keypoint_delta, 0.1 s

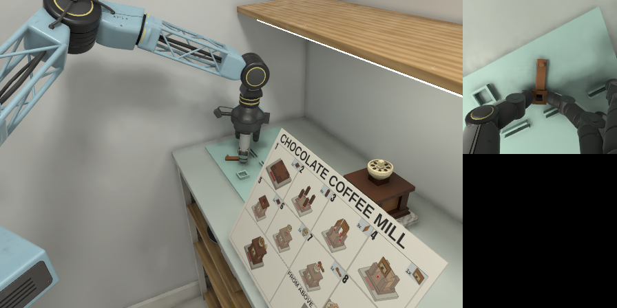R -6 607 983, -14 99 5, 13 -3 99, 18, tips 0 -22 176, 30 107 171, 0 19 178, -30 104 173. Base. Camera 1438, -4 52 85, 100 8 0

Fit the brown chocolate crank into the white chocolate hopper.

R500497500502500515498501485t500512496i500496502m500483493r500505496 B500500500
